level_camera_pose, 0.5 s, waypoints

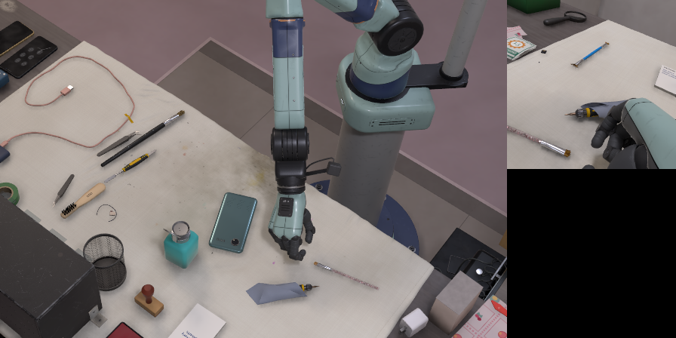R 193 1544 974, 38 91 -17, -39 0 -92, 10, tips 17 29 107, 17 65 108, 6 43 74, -10 41 66, -21 39 60. Camera 1574, 4 79 61, 100 -5 0
R548886494538591483461500408010t500500500i500500500m500500500r500500500l500500500

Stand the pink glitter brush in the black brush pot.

R555893489538591483460500408010t500499499i500499499r500500499l501500500
